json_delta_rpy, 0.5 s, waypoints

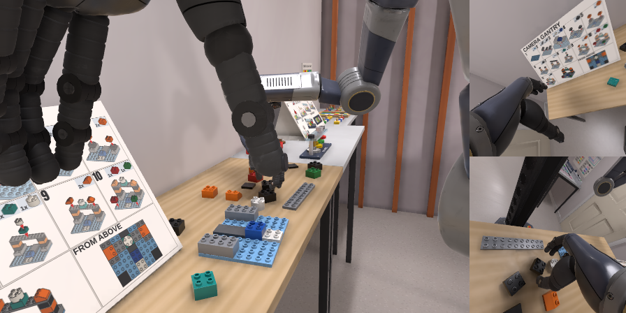R 351 -236 54, 0 0 -100, -62 79 0, 56, tips 15 11 124, 23 82 125, 6 82 125, -10 40 66, -21 39 60. L 349 310 260, 0 0 -100, -100 0 0, 96, tips 15 12 123, 21 -106 124, 4 -106 125, -13 -107 122, -28 -104 102. Base. Camera 276 452 296, 21 -94 -26, -98 -20 -5

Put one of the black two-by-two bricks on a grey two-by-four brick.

{"right": {"position": {"x": 0.0, "y": 1.0, "z": -27.3}, "rotation": {"roll": 0.0, "pitch": -0.2, "yaw": -0.3}, "grip": 0.39, "thumb": {"thumb_x": 0.5, "thumb_y": 9.6, "thumb_z": -0.5}, "index": {"index_x": 0.0, "index_y": -4.6, "index_z": 0.0}, "middle": {"middle_x": 0.0, "middle_y": -4.7, "middle_z": -0.5}, "ring": {"ring_x": 0.0, "ring_y": 0.1, "ring_z": -0.2}, "little": {"little_x": 0.1, "little_y": 0.5, "little_z": -1.0}}, "left": {"position": {"x": -0.1, "y": -0.2, "z": 0.0}, "rotation": {"roll": -0.1, "pitch": 0.0, "yaw": 0.0}}, "base": {"forward": 0.7, "left": 0.3, "turn_left": 0.1}}
